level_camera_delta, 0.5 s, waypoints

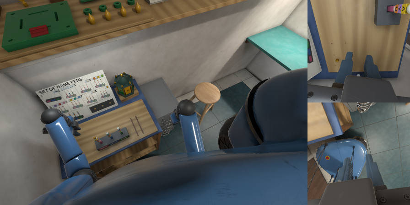R 134 728 285, -4 100 9, 94 0 35, 28. L -457 763 238, 1 100 0, 23 0 -97, 25. Base. Camera 927, 0 87 50, 100 0 0

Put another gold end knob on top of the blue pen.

R500500500 L425563525500410501497 B500500500
